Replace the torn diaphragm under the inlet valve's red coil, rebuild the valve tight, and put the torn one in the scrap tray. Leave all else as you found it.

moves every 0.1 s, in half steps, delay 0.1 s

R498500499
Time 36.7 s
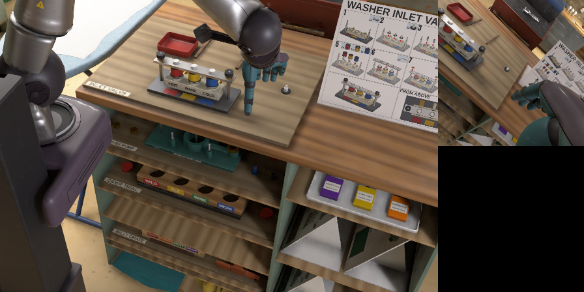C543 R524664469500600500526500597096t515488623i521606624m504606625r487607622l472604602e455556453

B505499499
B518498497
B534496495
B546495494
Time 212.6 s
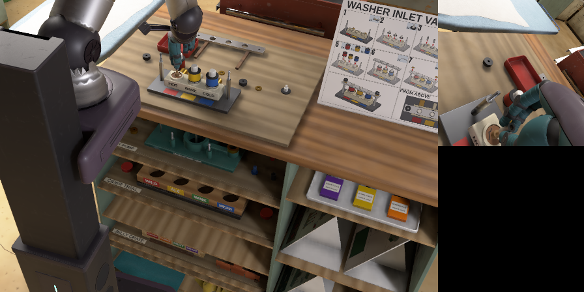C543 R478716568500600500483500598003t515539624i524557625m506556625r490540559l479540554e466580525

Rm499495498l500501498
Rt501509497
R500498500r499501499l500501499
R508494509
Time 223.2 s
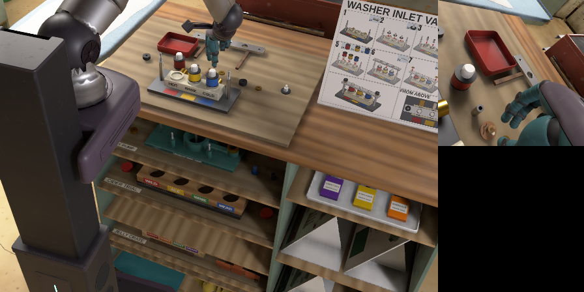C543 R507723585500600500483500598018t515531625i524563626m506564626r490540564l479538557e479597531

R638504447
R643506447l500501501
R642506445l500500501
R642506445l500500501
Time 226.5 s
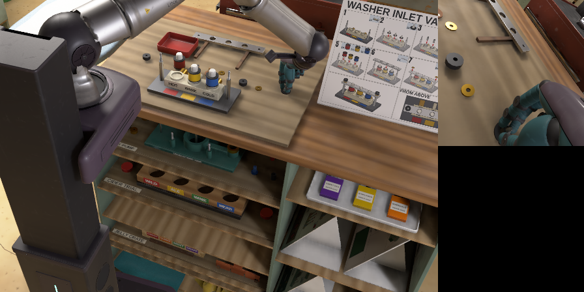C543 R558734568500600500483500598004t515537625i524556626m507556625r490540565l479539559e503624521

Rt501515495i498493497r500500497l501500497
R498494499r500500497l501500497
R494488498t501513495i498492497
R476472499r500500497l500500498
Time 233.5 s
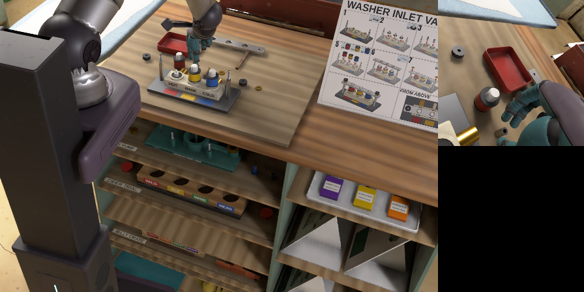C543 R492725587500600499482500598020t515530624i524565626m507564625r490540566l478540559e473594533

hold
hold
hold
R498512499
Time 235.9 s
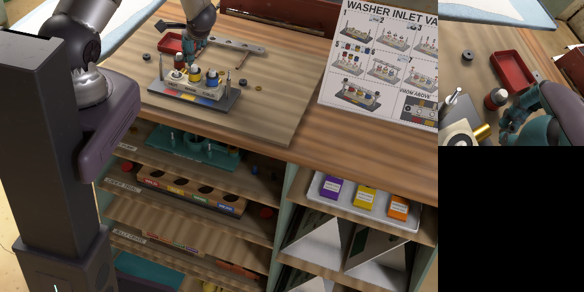C543 R485719578500600500482500598003t515537624i524555626m506556625r490541558l479541553e470585528

R455470437t500503499m500498500l500500501
R463488448t500505499r500501501
R476498465t501509497i499495498m500496498
Rm500496498r500500499l500500499
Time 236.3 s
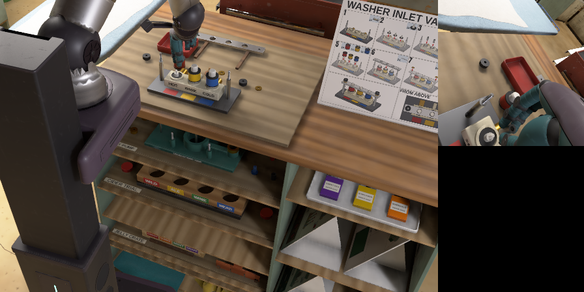C543 R478715569500600500482500598003t515537624i524554625m506556626r490542559l478541553e467580525

Rt501507498i499496499r500501498
Rm500497499
Rt501508498
Rt501508498
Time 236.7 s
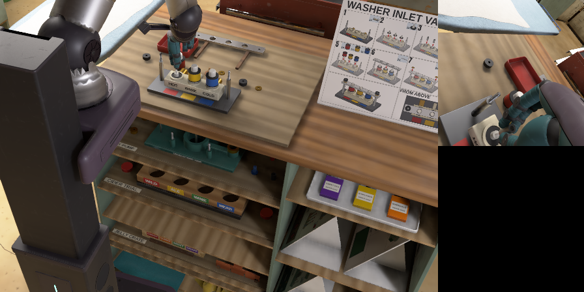C543 R478715569500600500482500598003t515537624i524554626m506556625r490543557l478541552e467580525

Rt501505499i499497499m500497499
R500502497505500504500t501504499m500498499r500499501l501500501
R501506496511500505500t501503499i500498499r500499502l501500502
R501510496t501503499r500499503l501499502
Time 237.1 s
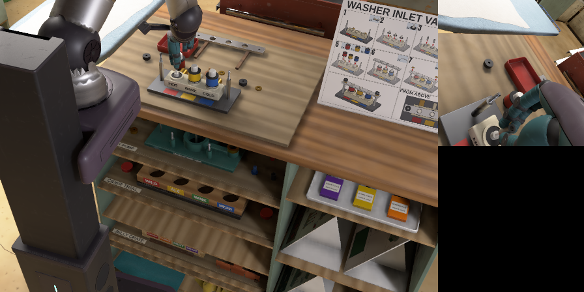C543 R478716569499600501482499598004t515537624i524554626m506556626r490542558l478541553e467580525

R501512496t501502499m500499499r500499503l500499503
R500514497r500499503
R500514497t501504499
R500514497t501507498i499497499m500497499
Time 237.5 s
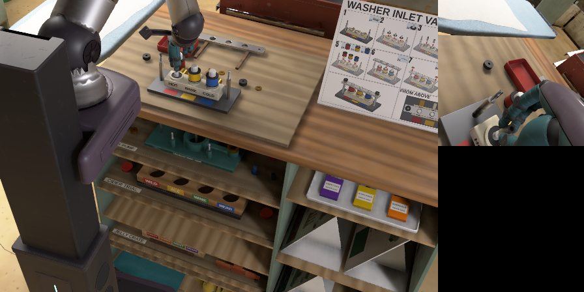C543 R478718568497600505482495598004t515536624i524554625m506556625r490541562l478540556e469583526

R500512497t501511497i499495498m500496498r500501498l500501498
R500508497r500500497l501501498
Rt501509497l501501498
Rt501508498r499500497l500501498
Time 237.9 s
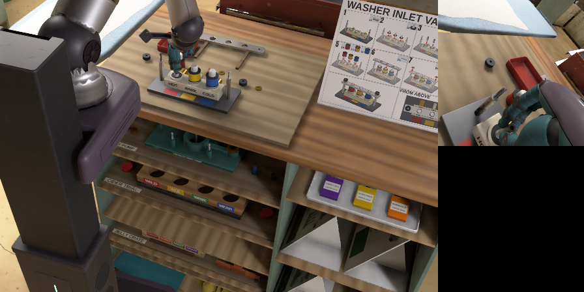C543 R478720568497600505482495598002t515538624i525554625m507556625r490541560l479541554e470584527

Rt501507498i498496499l500500498
Rm499496499l500500498
Rt501506498m499497499r500501499
Rt501505498r500501500l501500500
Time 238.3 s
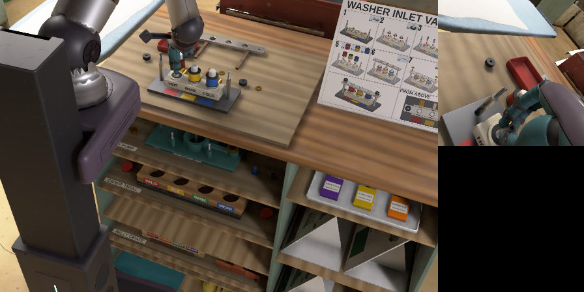C543 R478720568497600505482495598003t515537624i524554626m506556625r490541558l478541552e470584527

Rt501503499i500498499m500499499l500500501
R501500498t500501500i501500500m501500500r500499500
Rt500498500i500503500m501503500
Rt500496500i500505500m500504500
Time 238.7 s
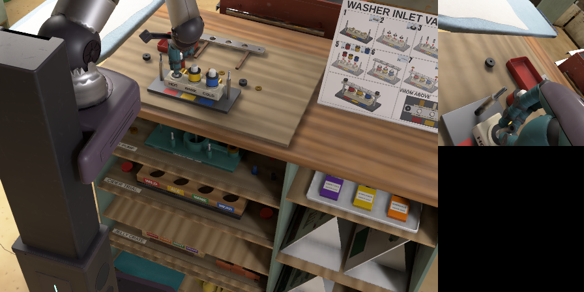C543 R478720568497600505482495598005t515536624i525555626m506556625r490541558l478541553e470584527

Rt500494500i500509500m500507500r500500502l500500501
Ri500507500r500499504
Rt500498500i499504500m500503500l501498503
Ri499500500l501498504
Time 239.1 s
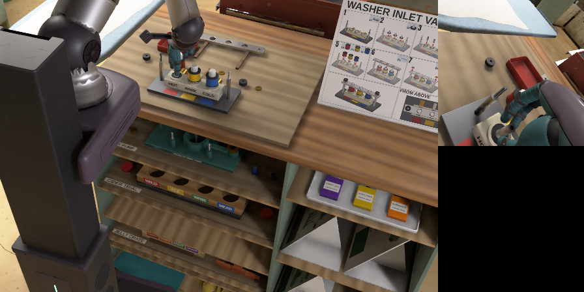C543 R478720568497600505482495598018t515531624i524563626m507563625r490540560l478541554e470585527

R498490499t500499500i500501500m500501500r500500502l500499503
R498472499r500500502l500500502
R500454497r500500502l500500502
R500442497t500499500r500500502
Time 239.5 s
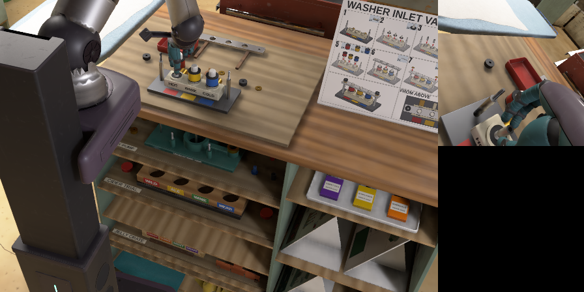C543 R478718569498600505482495598019t515530624i524564626m507564625r490540563l478539557e470584527

R499446504t500494500i500505500m500505500r500500502l501500502
R500458520498500499500r500500502
R502482544
R504506572496500499500
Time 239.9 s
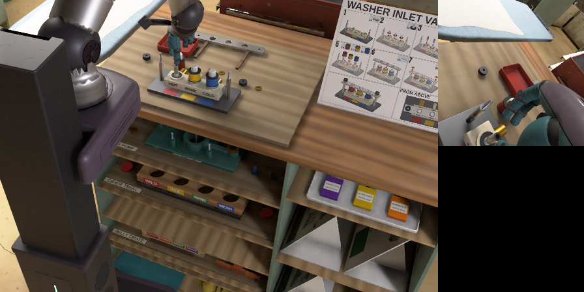C543 R478710571498600504482495598029t515525624i524569626m507569625r490540566l479539559e467577521

R504528592494500498500
R503538607
R503538601495500496500
R503532584
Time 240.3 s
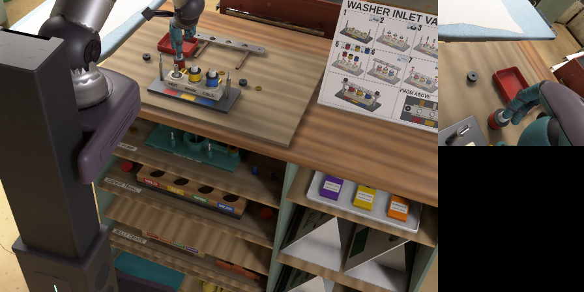C543 R478715586499600501482499598030t515524624i524569626m507569625r490540566l479539560e467584528

R502522558
R501512533
hold
hold
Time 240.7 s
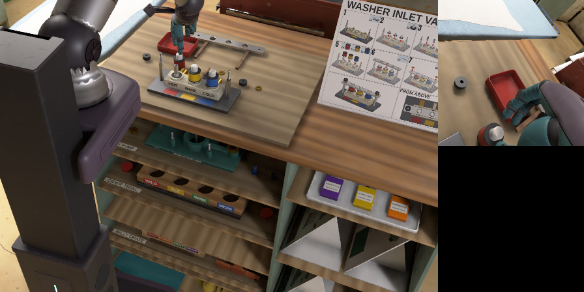C543 R479718594500600500482500598030t515524624i524569626m507569625r490540566l479539560e467588532

hold
hold
R501510498
R498522499
R498532499
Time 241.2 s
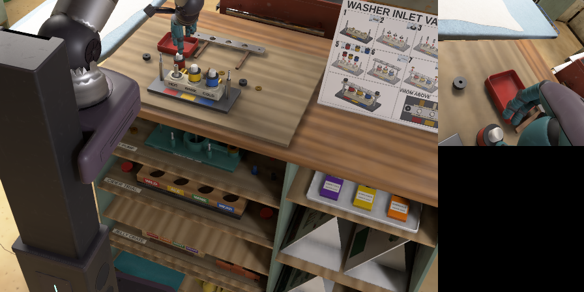C543 R479719594500600500482500598030t515524624i524569626m507569625r490540566l479539560e467589533

R498534499t500505500i500494500m500495500
R500528497
R500522497t500505500i500494500m500495500
R500514497t500504500i500494500m500495500
